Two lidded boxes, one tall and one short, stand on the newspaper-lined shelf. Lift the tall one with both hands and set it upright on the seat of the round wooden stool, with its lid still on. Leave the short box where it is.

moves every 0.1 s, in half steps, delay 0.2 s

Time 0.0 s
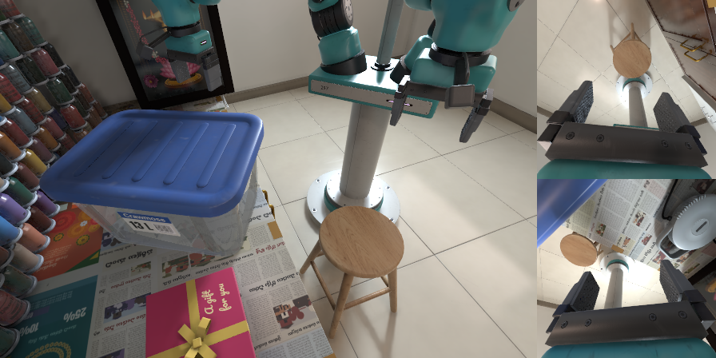C544 R454566406500600500416500554094 L563567347499600500416499554094

hold
R494498500497500503500 L497502500
R486494497492502506500 L493506499501500504500
R476492493486504509500 L486508497500498508500
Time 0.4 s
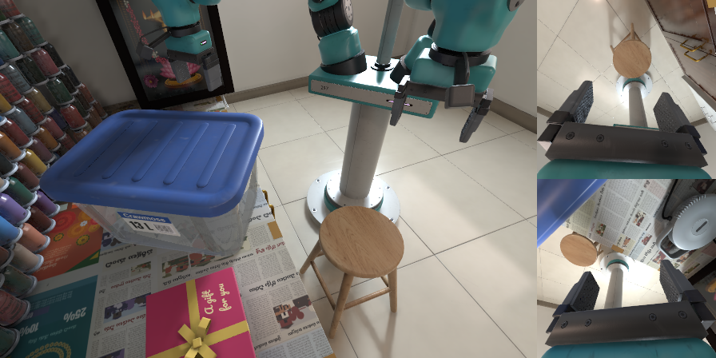C544 R454567406500600500416500554094 L563567346499600500416499554094

R469490492482504510500 L482510496499498510500
R459488491479506513500 L475514497500498511500
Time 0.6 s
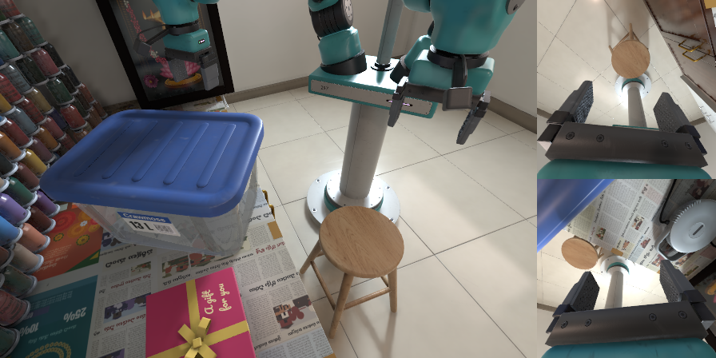C544 R452566406497600496417500555094 L562568346497600500416497554094

R450484488473506516500 L470518496502498513500
R445482488470506519500 L469520495500498514500
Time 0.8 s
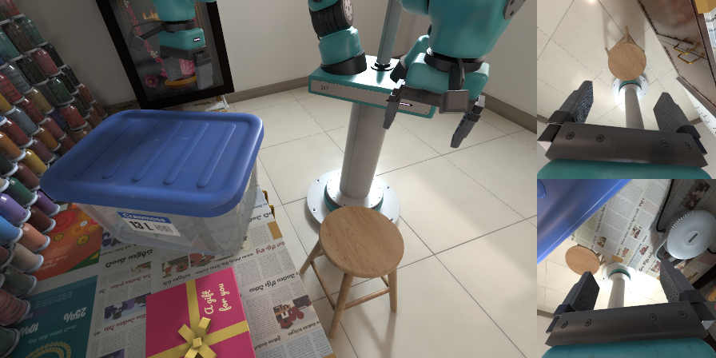C544 R450565405494599490417500556094 L561569346494600500416495553094

R443482486469506517500 L469520495502496516500
R440484484469506517500 L469520495502496516500
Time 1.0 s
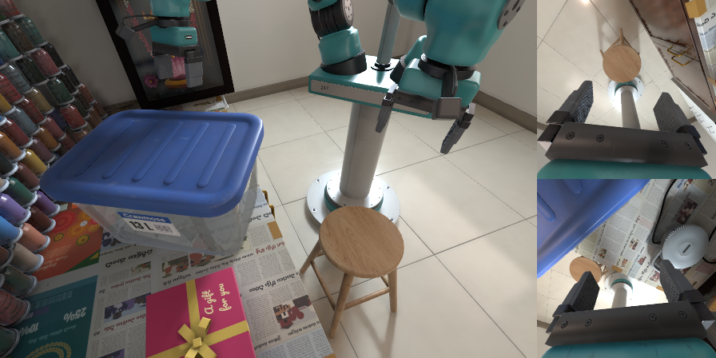C544 R443563403486597478419501559094 L556571346488599500415490552094

R439484482469504517500 L466520495499496516500
R439484482468502516500 L466520495499496516500
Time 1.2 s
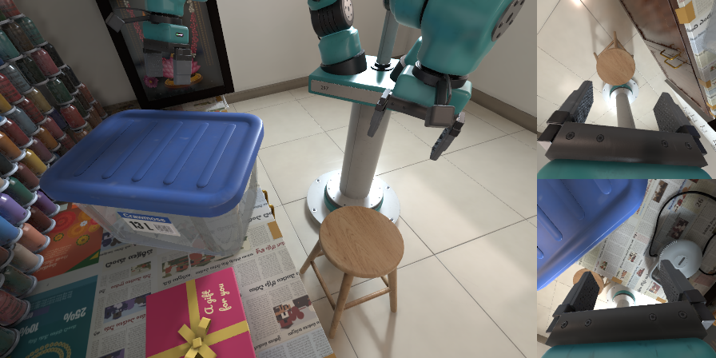C544 R436561402479592468420503560094 L553573345482598501415484551094

R435484481468502516500 L466520495500496514500
R432486478469502514500 L466518495500496514500
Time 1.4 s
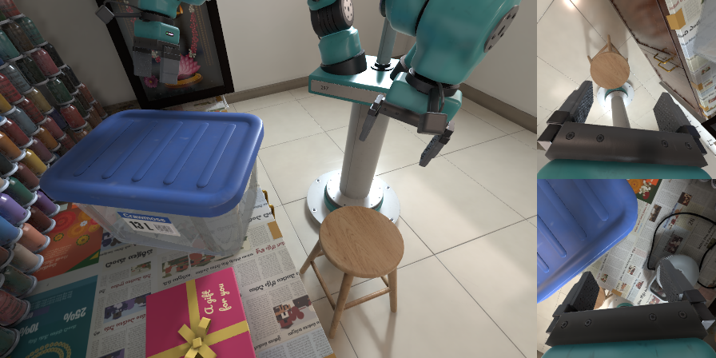C544 R431559400474588461421504561094 L550575344478598500416481550094

R432488475468500513500 L466518495500496514500
R428488474466500514500 L466520495500494514500
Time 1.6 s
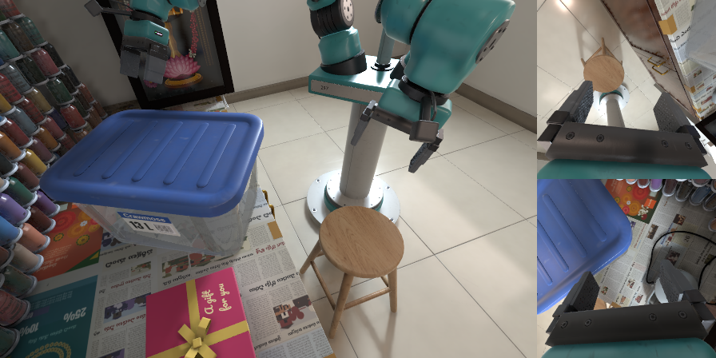C544 R424558398469581450421507561094 L546577344473596500416476549094

R423490472466498514500 L465520493499494516500
R422496468468494513500 L465522493497494514500
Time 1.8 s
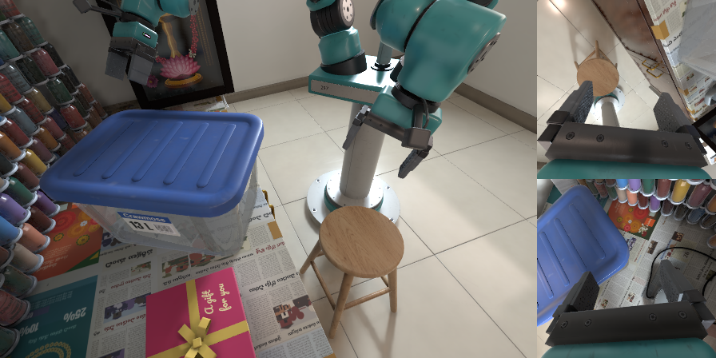C544 R415556395464571439420511560094 L542580343466594499417471547094

R420498464468492513500 L467522493499494513500
R418506461466488512500 L466520495499494513500
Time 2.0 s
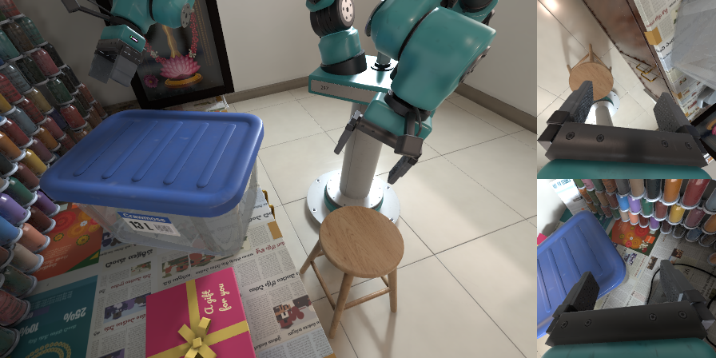C544 R406555391461561430419514557094 L538582342461592498417466545094

R416516460469484512500 L465520493497494514500
R425528457472480512500 L465520493497492514500
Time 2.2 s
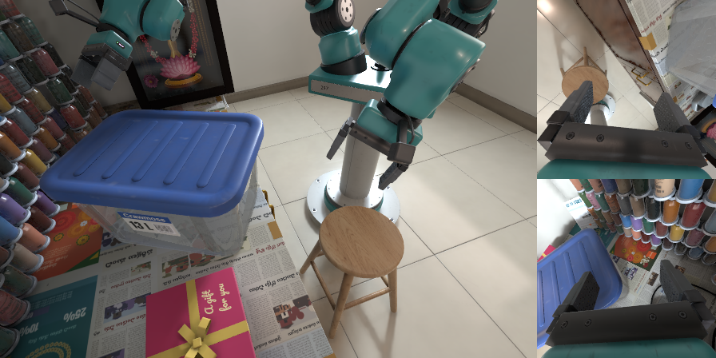C544 R398555387461550422417517552094 L534584342457590496418463543094

R433542454476476510500 L465520493499492513500
R450560457483472509500 L465520493499494513500
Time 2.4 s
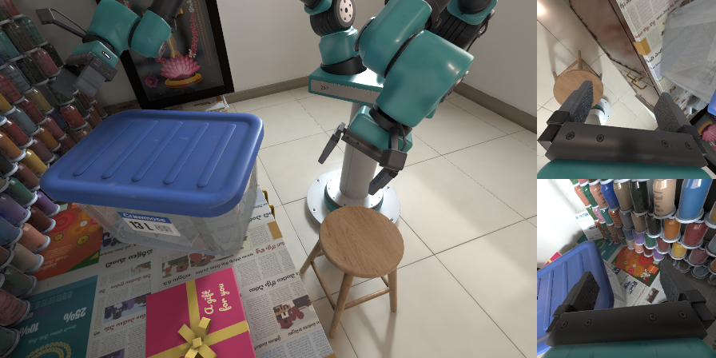C544 R389557383465539415412518545094 L530587341452588494419459542094

R468578461490466507500 L466520492497492514500
R493586470500466503500 L467522493496492513500
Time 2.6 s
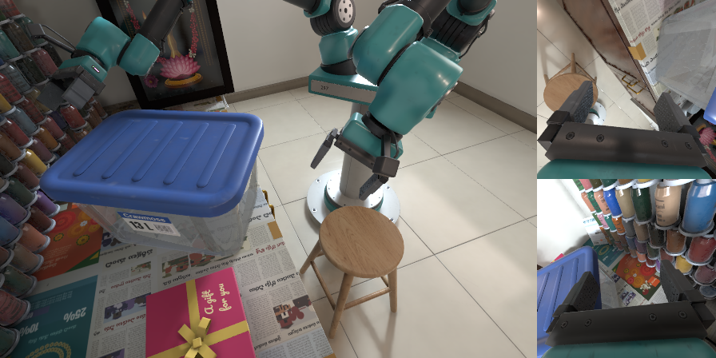C544 R383562378472531409408518535094 L526589340448585492420455540094

R515592481511468500500 L466520495497492511500
R528586488517470497500 L469518495497492511500
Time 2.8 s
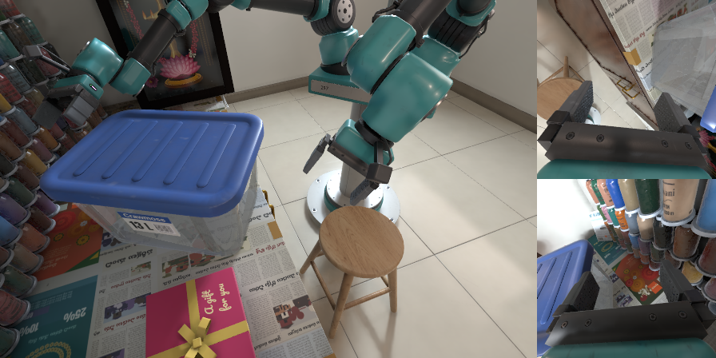C544 R381568374481529406405517525094 L523591340445583490421452538094

R531576497518476496500 L473516493497492511500
R530558501517482497500 L477512495497492509500
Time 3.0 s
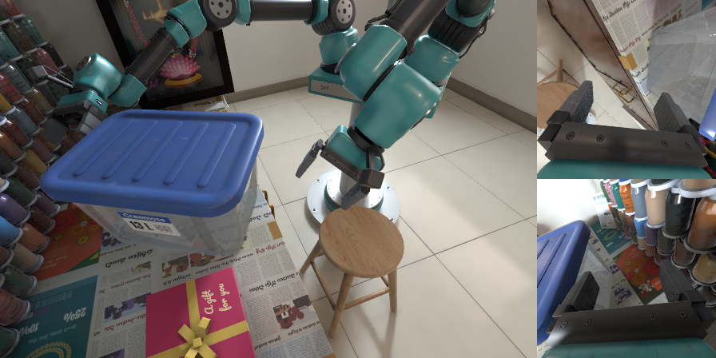C544 R383580372495534406402516512094 L519593339441580487422449536094

R525542503514488497500 L482512496497494506500
R518530504510492496500 L487508499499496504500
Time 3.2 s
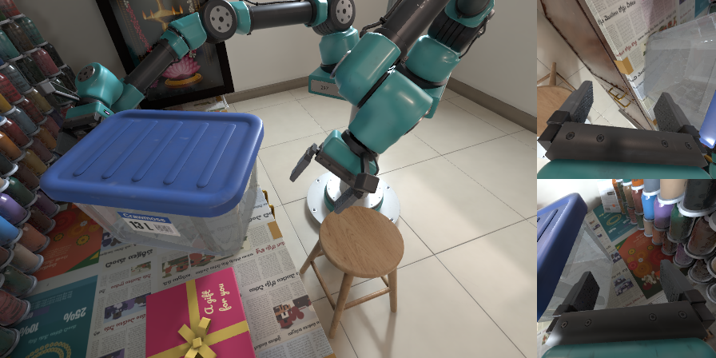C544 R386587372503541409402517505094 L516595338439577484423446534094

R511514503506494497500 L494504497
R504508501
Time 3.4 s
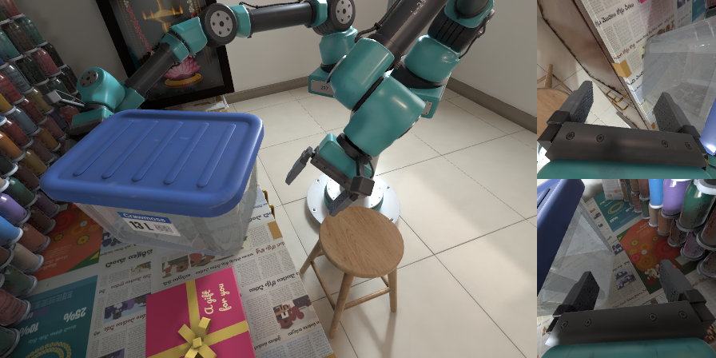C544 R388591372506544411402518502094 L514596338438576483423445533094

R501502499 L500500500
hold
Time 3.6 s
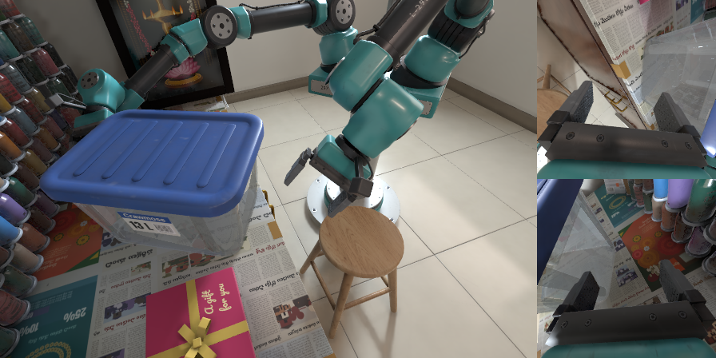C544 R390593372509546412402519500094 L514597337437576482423444532094

hold
hold
R504504496 L489506494
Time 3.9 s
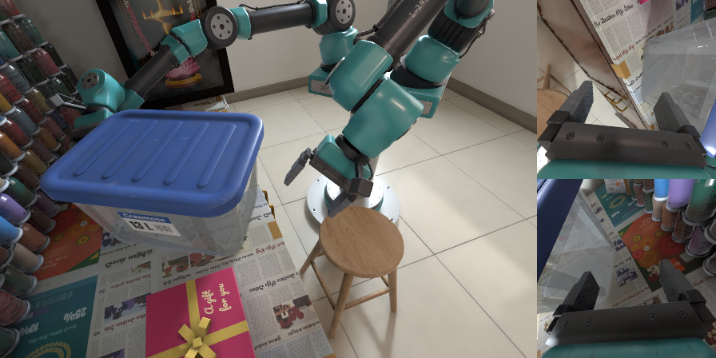C544 R390593372509546412402519500094 L514596338437576482423444532094

R511510486 L470514488
R515512479 L455518486
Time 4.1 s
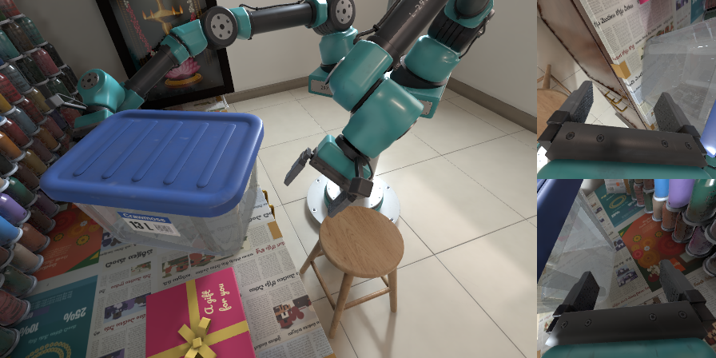C544 R390593372509546412402519500094 L513597337437576482423444532094

R518512476 L446518486
R520510474 L443516489
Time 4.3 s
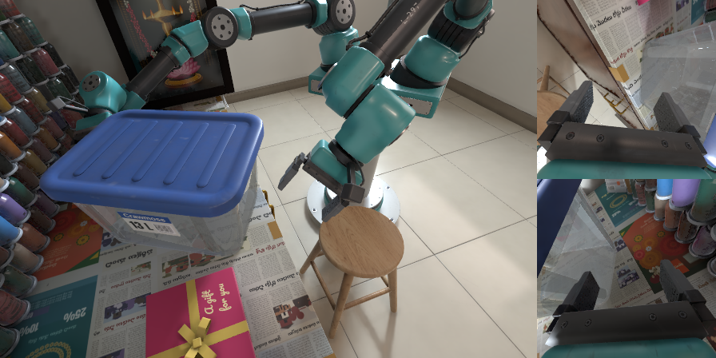C544 R391595370509546412402519500094 L509598336437576482423444532094

R520508474 L443512495
R517504477 L449508501
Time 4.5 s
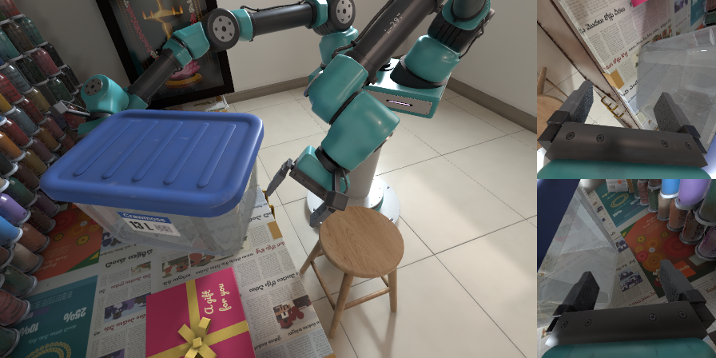C544 R393596368509546412402519500094 L503601334437576482423444532094

R517502480 L459504505
R517502483 L470500505
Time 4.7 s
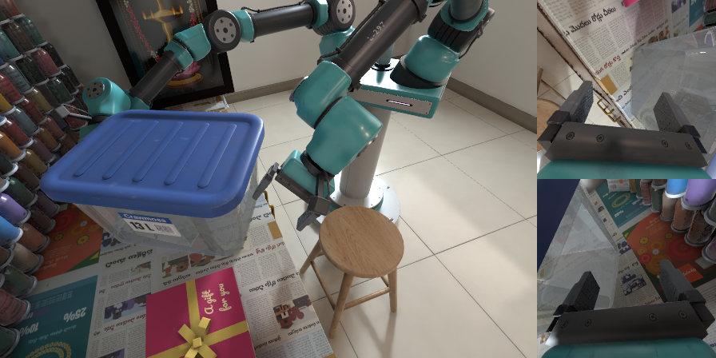C544 R395596366509546412402519500094 L498601334437576482423444532094

R517502486501498499500 L476500507
hold
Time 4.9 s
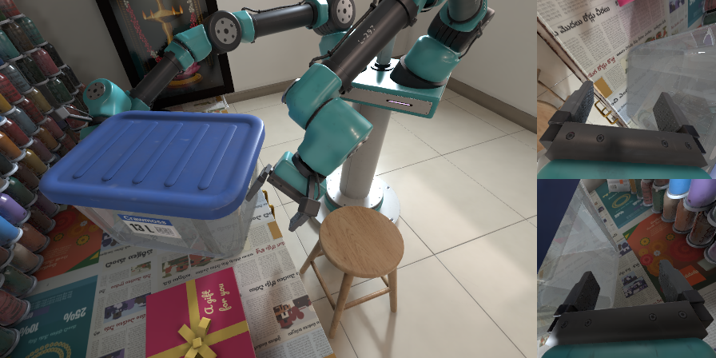C544 R395597364508547412402519501092 L495602334437576482423444532092

hold
hold
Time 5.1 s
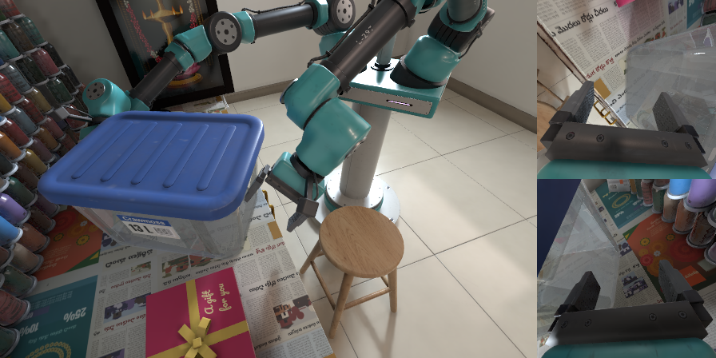C544 R395597364508547412402518501091 L494602334437576482423444531091

R518498487 L485496510
R518492490 L485490513
R518478493 L486478514
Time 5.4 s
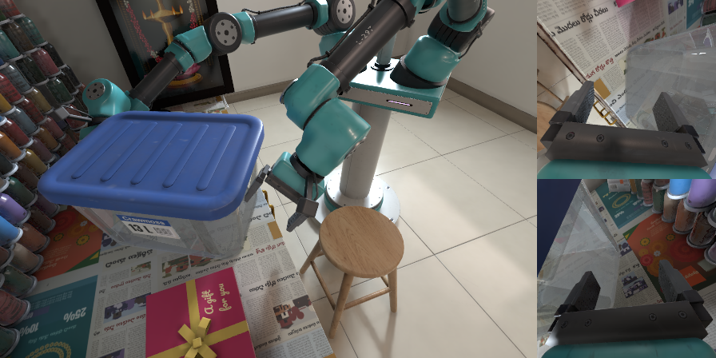C544 R395597364508547412402519500091 L494602334437576482423444531091

R518466496 L486466517
R520460497 L487458519
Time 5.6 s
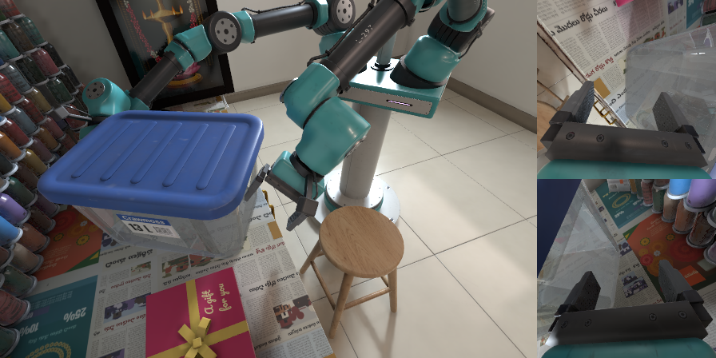C544 R395596364508547412402518501091 L494601334437576482423444531091

R520460497 L487458519
R518470493 L487468516
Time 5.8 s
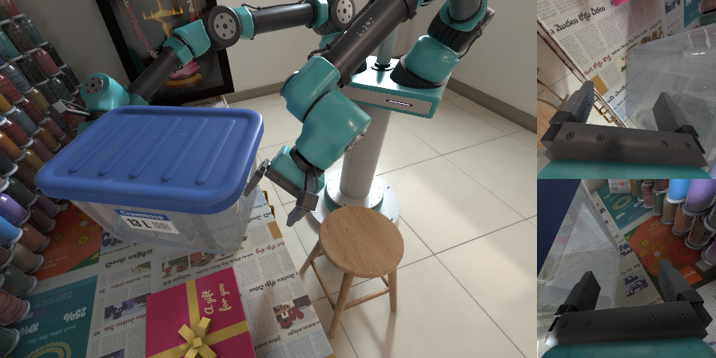C544 R396593365508547412402518500091 L494598335437576482423444531091

R517480491 L485478513
R518490490 L485488510
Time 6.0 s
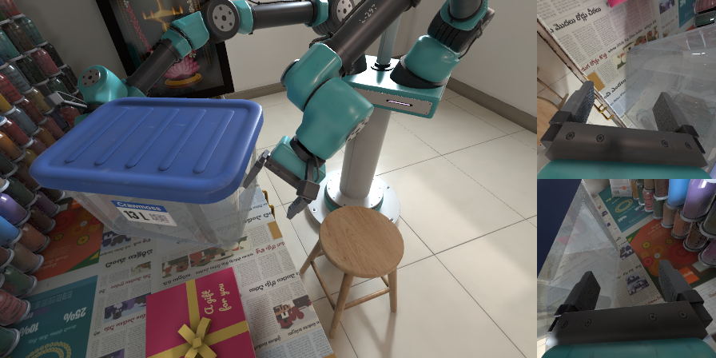C544 R396589366508547412402518500091 L494594336437576482423444531091

hold
hold
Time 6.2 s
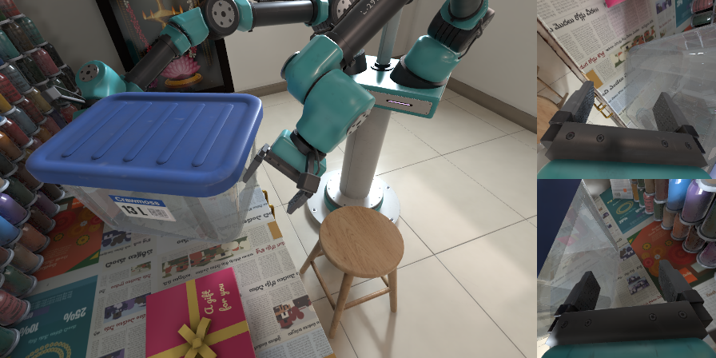C544 R396586367508547412402518500091 L494591337437576482423444531091

R518498487 L486498509
R524498487 L493496510
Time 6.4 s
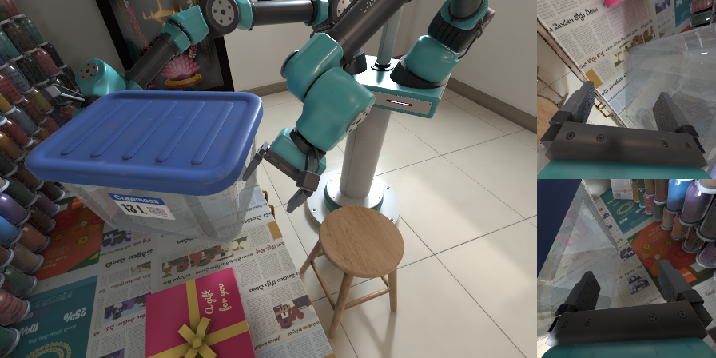C544 R396586367508547412402518500091 L494591337437576482423444531091

R534496488 L502496513
R547494492 L513494515
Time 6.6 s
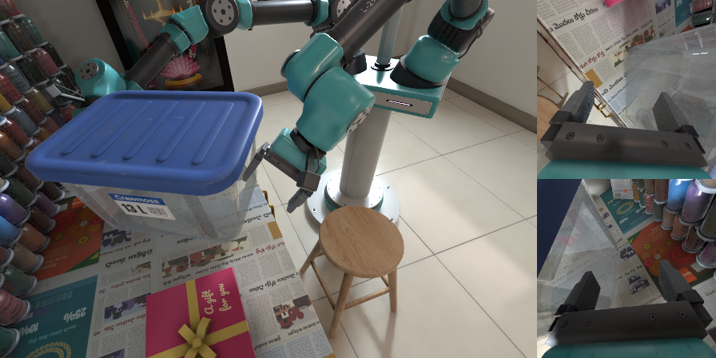C544 R396586367508547412402518500091 L494591337437576482423444531091

R558492495 L526494517
R579490496499500499500 L544490515
